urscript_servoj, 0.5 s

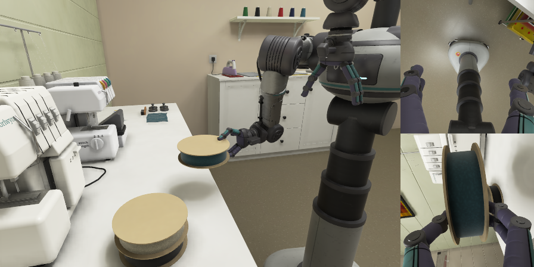R joints 96 -20 -7 120 26 103 -162, 364 -178 123, 99 -12 -9, -9 1 -100, 29, tips 0 -20 96, 8 20 97, -8 20 97. L joints 128 20 70 109 123 75 -12, 274 34 274, 0 0 -100, 0 -100 0, 83, tips 0 50 96, 8 -49 97, -8 -49 97. Torso joints 310. Camera 726 242 354, -54 -77 -34, -82 58 -2
servoj([1.6679, -0.3493, -0.1142, 2.0888, 0.4530, 1.8041, -2.8244]) # right
rq_move(167) # right
set_thumb([0.000, -0.020, 0.096]) # right
set_index([0.008, 0.020, 0.097]) # right
set_middle([-0.008, 0.020, 0.097]) # right
servoj([2.2396, 0.3444, 1.2210, 1.9054, 2.1489, 1.3078, -0.2013]) # left
rq_move(0) # left
set_thumb([0.000, 0.050, 0.096]) # left
set_index([0.008, -0.049, 0.097]) # left
set_middle([-0.008, -0.049, 0.097]) # left
set_torso([0.310])

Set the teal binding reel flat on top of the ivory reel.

servoj([1.6805, -0.2995, -0.1904, 1.8095, 0.1919, 1.5823, -2.8962]) # right
rq_move(212) # right
set_thumb([0.000, 0.007, 0.083]) # right
set_index([0.008, -0.003, 0.088]) # right
set_middle([-0.008, -0.003, 0.088]) # right
servoj([2.2395, 0.3453, 1.2206, 1.9066, 2.1483, 1.3073, -0.2012]) # left
